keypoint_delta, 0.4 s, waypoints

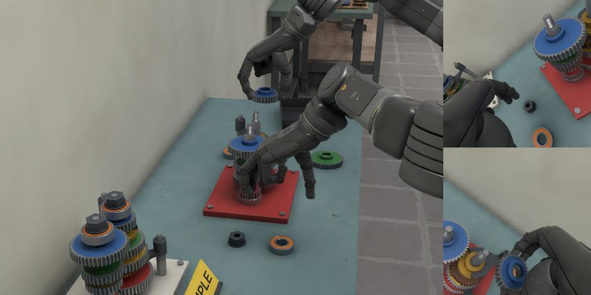R 81 408 1161, 0 100 0, -97 0 23, 45, tips 15 15 125, 24 76 125, 6 75 126, -10 41 57, -21 41 52. L 92 500 908, 0 100 0, 97 0 -22, 90, tips 15 6 124, 24 -99 125, 7 -100 126, -10 -40 66, -22 -39 60. Base. Camera 1435, -1 42 91, 100 2 0

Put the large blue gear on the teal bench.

R537536586487500504516500497t502530493i498485497m500485496r499500500l500501499 L476426569505500499497500502t500499500i500499500m500500500r500500499l500500500 B500500500
